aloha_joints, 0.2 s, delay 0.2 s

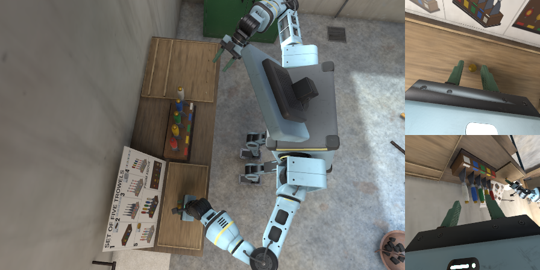R joints 98 88 -48 140 104 -57 7, 392 -241 308, 51 57 -65, -75 66 0, 56. L joints 111 76 -105 113 -123 51 50, 515 410 43, 50 0 -87, 0 -100 0, 40. Torso joints 423. Base. Camera 425 428 1282, 1 -31 -95, -99 -11 2
[1.931, 1.331, -1.841, 1.976, -2.140, 0.884, 0.878, 0.36, 1.711, 1.535, -0.831, 2.450, 1.813, -0.994, 0.126, 0.51, 0.423, 0.000, 0.000, 0.000]

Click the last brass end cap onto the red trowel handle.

[1.907, 1.317, -1.845, 1.965, -2.166, 0.867, 0.901, 0.36, 1.711, 1.535, -0.831, 2.450, 1.813, -0.995, 0.126, 0.51, 0.423, 0.000, 0.000, 0.000]
